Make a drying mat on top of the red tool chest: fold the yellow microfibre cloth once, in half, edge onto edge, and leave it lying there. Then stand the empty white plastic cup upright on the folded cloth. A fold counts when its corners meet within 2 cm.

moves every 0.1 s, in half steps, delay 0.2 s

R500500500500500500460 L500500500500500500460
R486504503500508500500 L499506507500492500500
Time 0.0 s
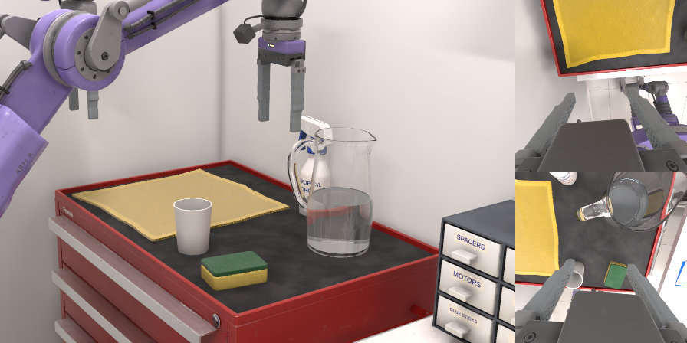C516 R515580592500600500557500418080e446538520 L422587638500600500557500418080e362513553

R466512508500520500500 L496514518500478500500
R439522515500536500500 L491526531500460500500
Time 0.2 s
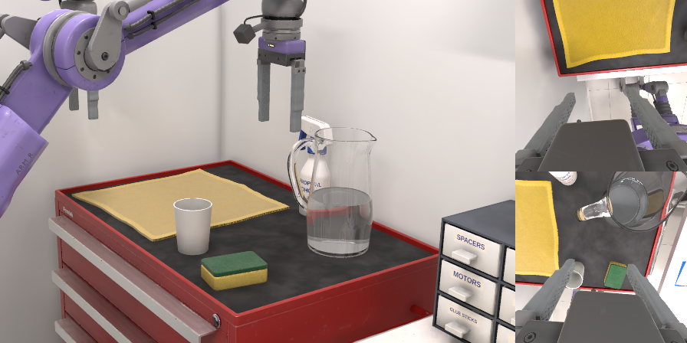C516 R514581592500600500555500417079e445537519 L422587638500600500559500419075e362513554

R415532519500552500500 L488540542500446500500
R404540522500560500500 L488550545500438500500
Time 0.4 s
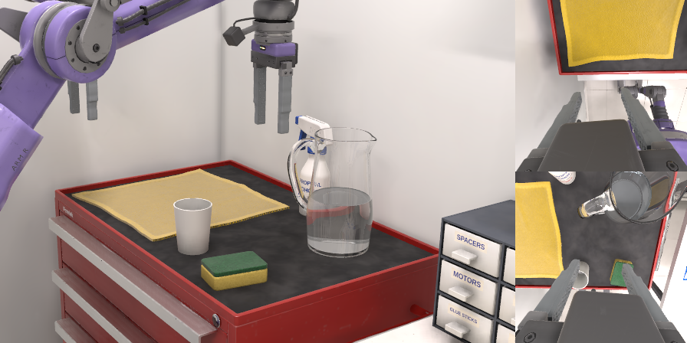C516 R508583594500600500544500410050e441532517 L421590641500600500570500428046e363513556

R402544521500562500500 L490554544500434500500
R405550521500562503500 L491556540500434500500
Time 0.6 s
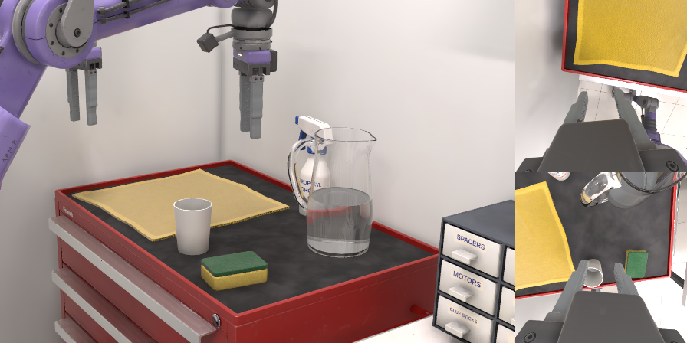C516 R498587596501600500523500403040e435528513 L420595646500600500584500446040e366514559

R408554521500562503500 L490558535500434500500
R414560521500564500500 L491560531500434500500
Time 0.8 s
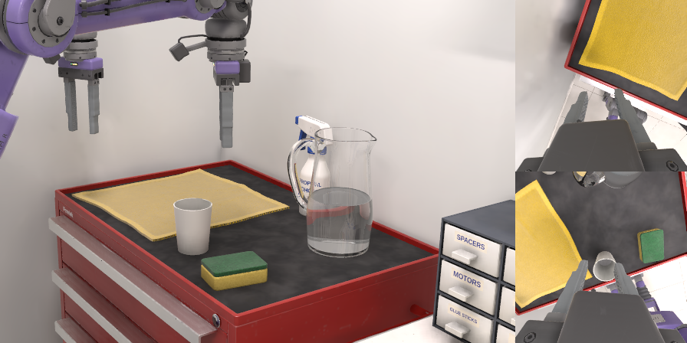C516 R487593598500600500500500400040e431525511 L419602651500600500595500469040e368515563

R418568519500564500500 L493564527500436500500
R425576518501562501500 L494566523500436500500
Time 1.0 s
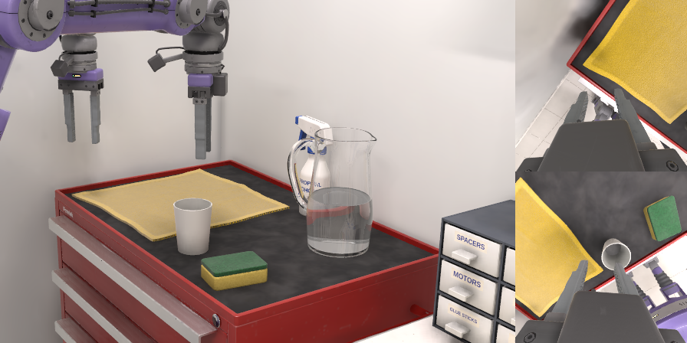C516 R478599601500600500477500403040e428523510 L418608654500600500600500493040e370516567

R433582515500562503500 L496566518501434501500
R445586512499560501500 L497564514501436501500
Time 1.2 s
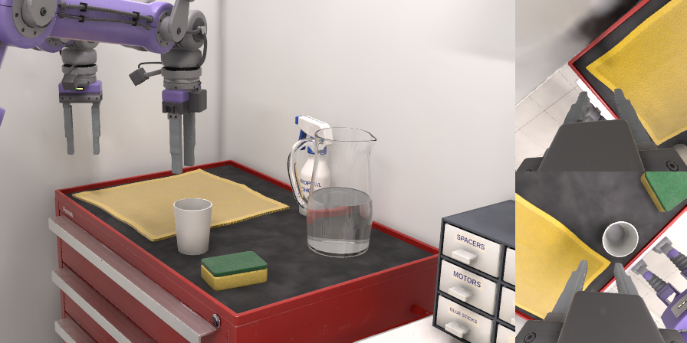C516 R469607603501600500455501411040e426523510 L417616657500600500598500517040e372517571

R459588510500556500500 L499562510500440500500
R473580507500544500500 L499554504500454500500
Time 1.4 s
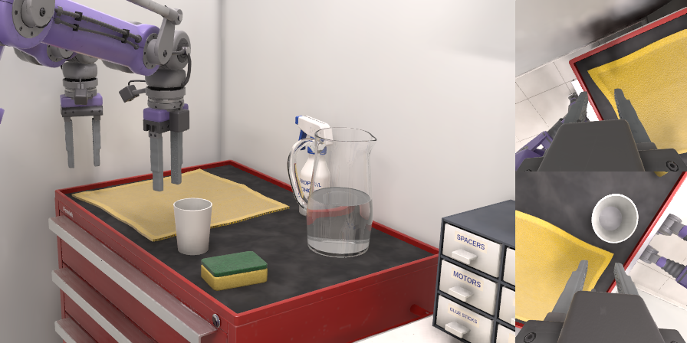C516 R463617604500600500436500423040e426523512 L417623658500600500591500541040e374519574

R484566504501526501500 L500544503500474500500
R493548501501510501500 L501530501500490500500
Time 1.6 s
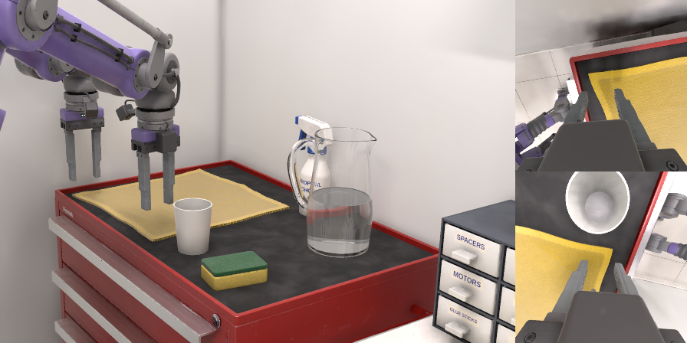C516 R460626605500600500424500435040e426525515 L417629659500600500582500557040e375520577

R497532500 L500520500
R500518500 L499512499
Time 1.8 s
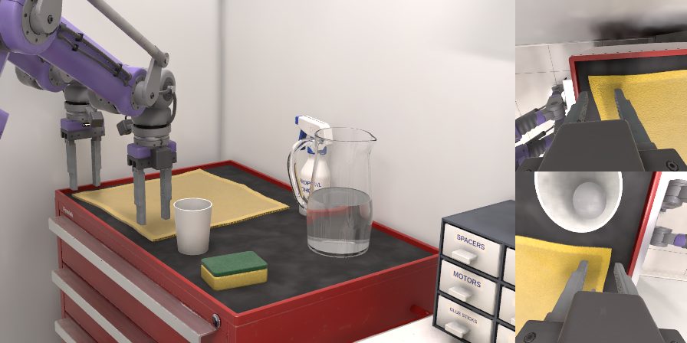C516 R459632605500600500421500439040e427526517 L417632659500600500580500561040e376521579

L500504500
hold
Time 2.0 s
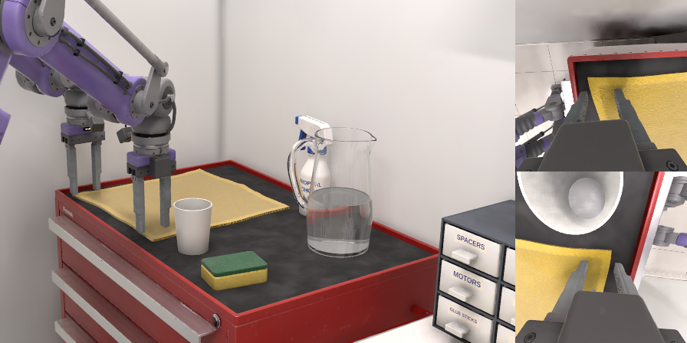C516 R459634605500600500421500439040e427527518 L417634659500600500580500561040e376522579

hold
hold
R503504503 L500504503
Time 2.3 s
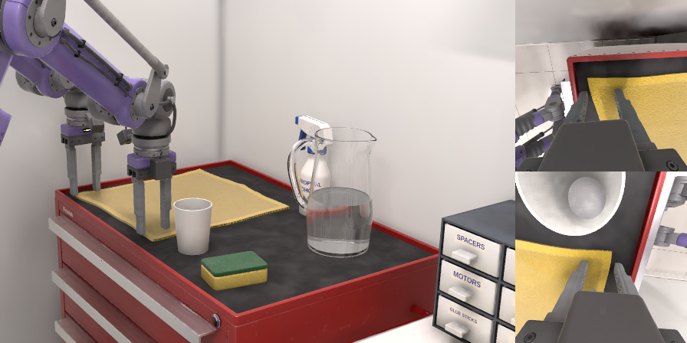C516 R459634605500600500421500439040e427527518 L417634659500600500580500561040e376522580

R506512509499502499500 L501512504501498499500
R506516509 L501518504
R503516503 L500518503
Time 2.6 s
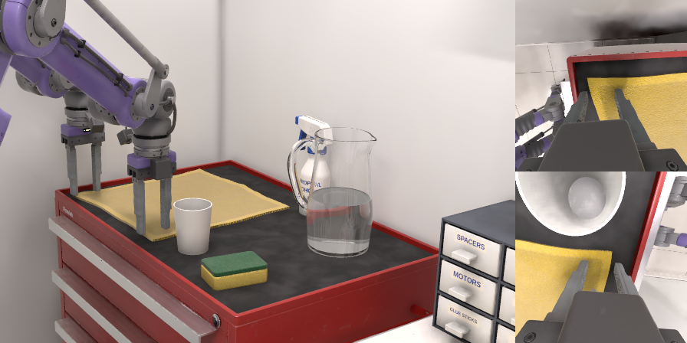C516 R459635605500600500421500439040e428528519 L417635659500600500580500561040e377522580

R501512499 L500512500
R500510500 L500512500
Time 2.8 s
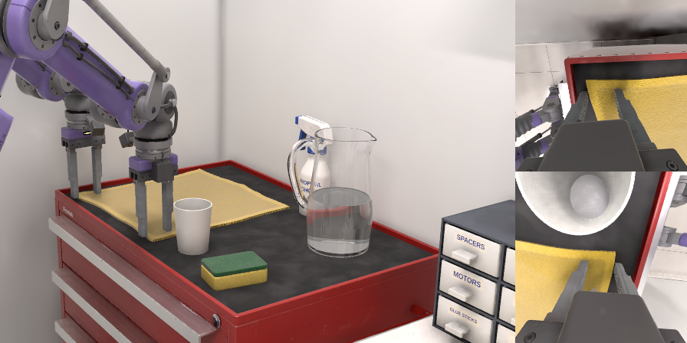C516 R460636606500600500420500440040e428528520 L417636660500600500579499561040e377522581

R501508501499500501500 L501508501
R503508503499500501490 L501508501499500501490
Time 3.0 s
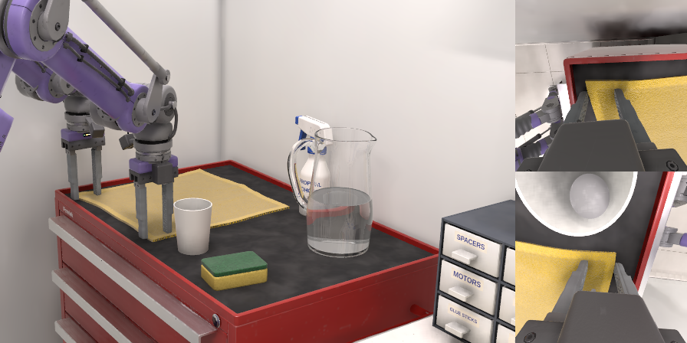C516 R460637606501600500420501440040e428528520 L417636660501600501579499561040e377522581

R504506504 L504508504
R508506506500500500490 L507506507499500501490
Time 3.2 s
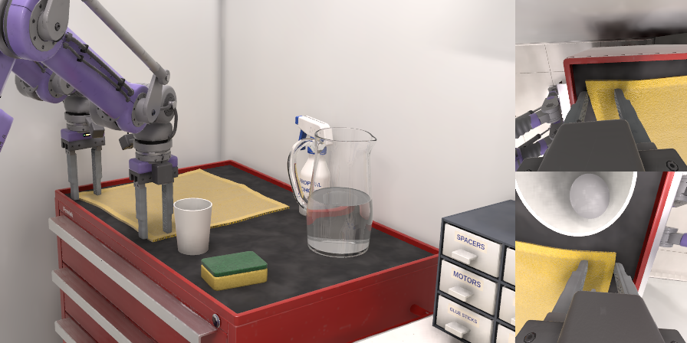C516 R460637606500600500420500440040e428529520 L417636660501600501579499561040e377522581

R508506506499500501490 L507506507499500501490
R510506507499500501490 L507506507499500501490
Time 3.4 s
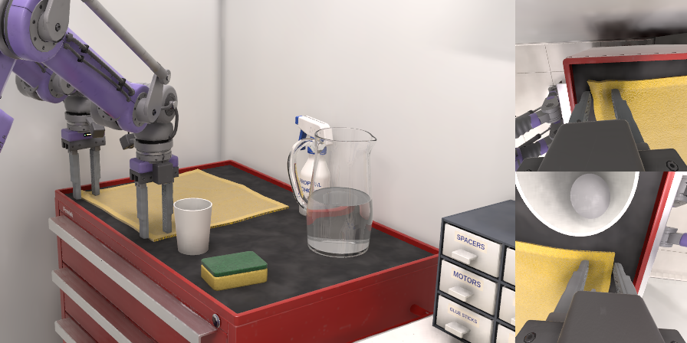C516 R460636606500600500420500440030e428529520 L417636660501600501579499561028e377523581

R507506507500500500490 L508506506500500500490
R508506509500500500490 L510506507500500500491
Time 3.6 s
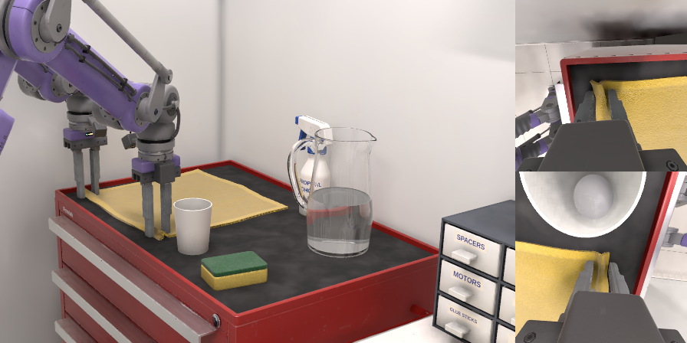C516 R461636607500600500420500440020e429529521 L418636661500600500579499561018e378523582

R507506507500500500495 L507506507500502500495
R507506507500500500495 L507506507500502500495
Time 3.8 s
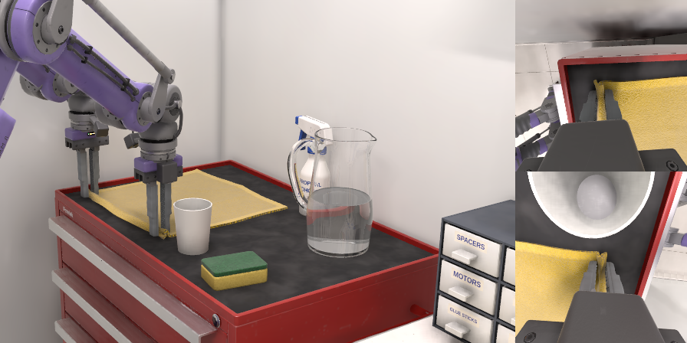C516 R462636608500600500420500440010e429530521 L419636661500600501579499561009e378523582

hold
hold
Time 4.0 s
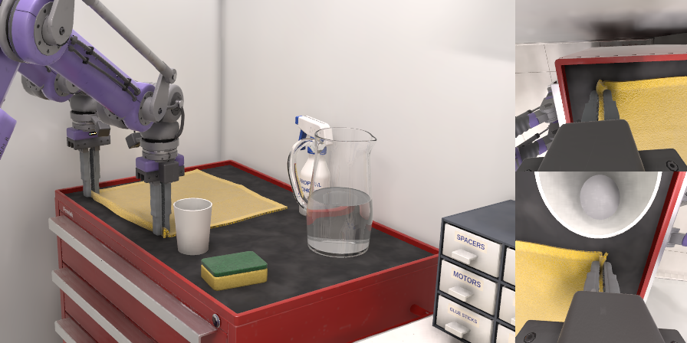C516 R462636608500600500420500440005e429530522 L419636662501600501579499561006e378524583

R503504503 L503504503
R507494504500500500490 L507494507
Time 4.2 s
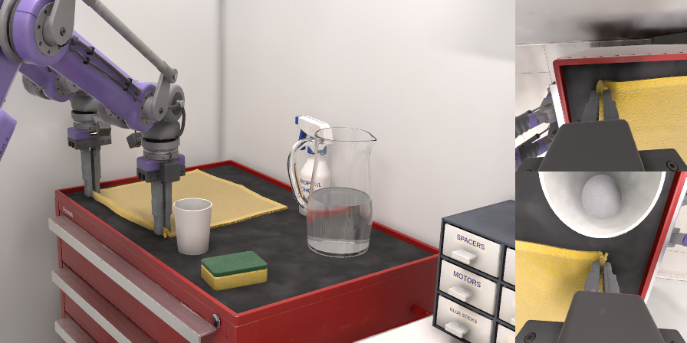C516 R462636608500600500420500440005e429530522 L420636662501600501579499561006e378524583

R513478510 L513478510
R521456516503500497500 L521456516503500497500
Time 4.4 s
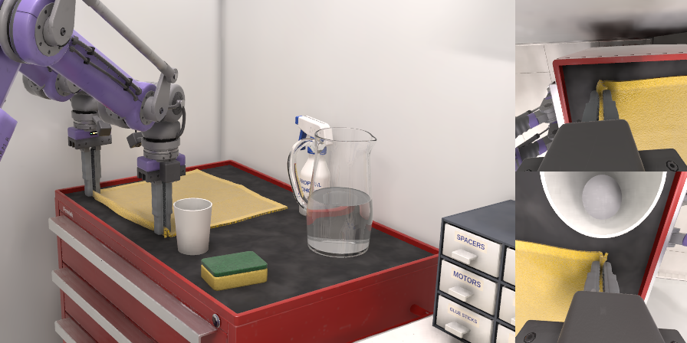C516 R463636609500600500420500440004e429530522 L420636662501600501579499561005e378524583

R530436521506500492500 L530438521506500492500
R539430526511500486500 L538430527510500487500
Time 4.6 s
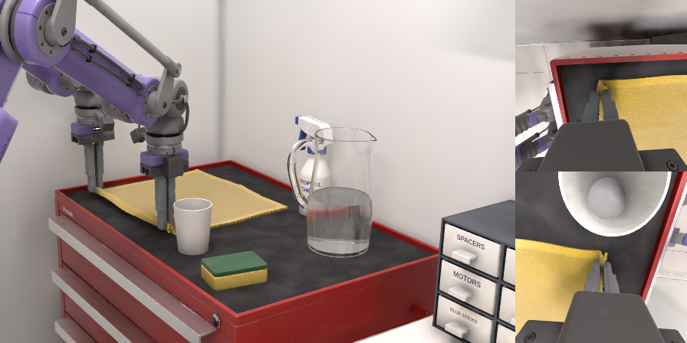C516 R465631611501600500420501440004e429530521 L422631664501600501579498561005e378523582

R547434533513498482500 L548432534513500485500
R556442540514498480500 L559444540514500480500
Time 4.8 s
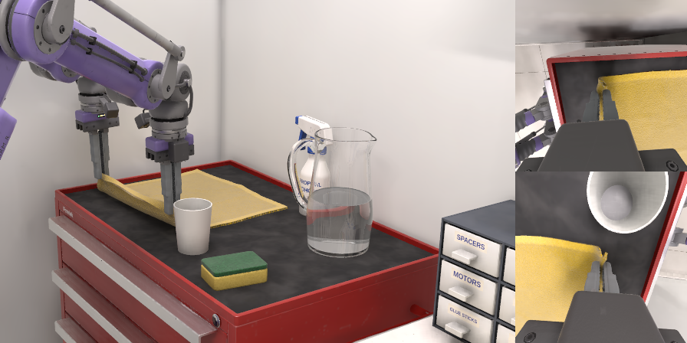C516 R469624613505600504420507440004e429529520 L426624667506600504579493561005e377522580

R565456546516500479500 L565458546516500479500
R572476550516500479500 L571478548516500479500
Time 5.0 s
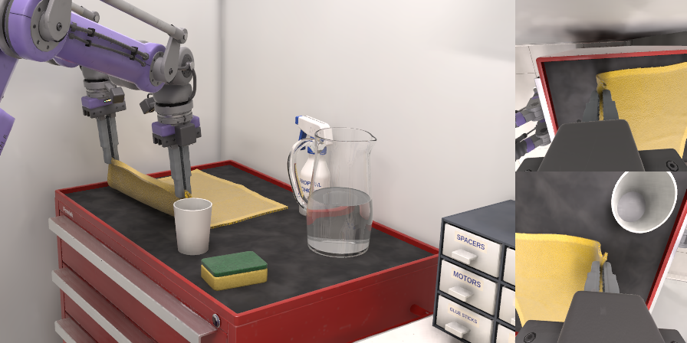C516 R475617618512599509422515440004e429528519 L433617671512599509578485560005e377522580

R572496553516500479500 L573496551514500480500
R565516548516500482500 L566516547514500483500
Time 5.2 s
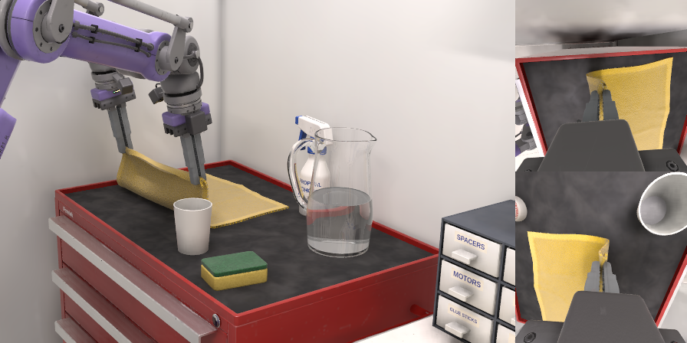C516 R483614623519597514423524441004e430530521 L440614676520597515577475559005e378523581

R555528541514500483500 L555526541513500485500
R539526528511498486500 L538526527510500487500
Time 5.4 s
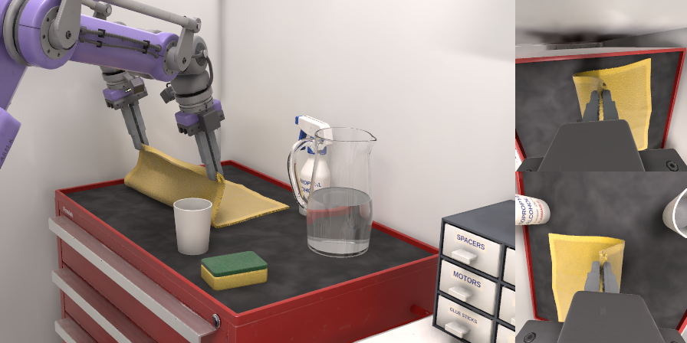C516 R490616628526595519425532443004e432533524 L448616682526595520575468558005e381525584

R523518517507498490500 L523518517506500492500
R510510507 L510510507
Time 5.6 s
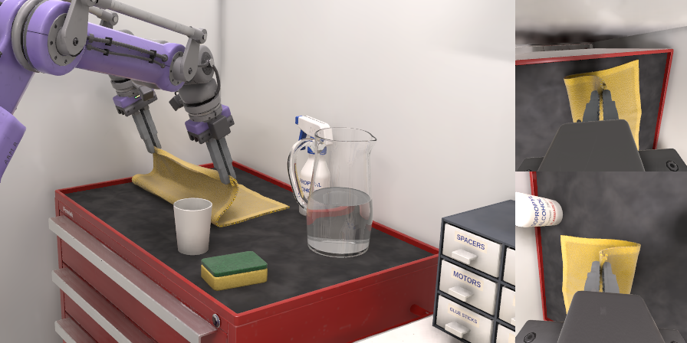C516 R495619632530592523427538444004e433535526 L452619685530592523573462557005e382527587

L501504501501500499500
hold
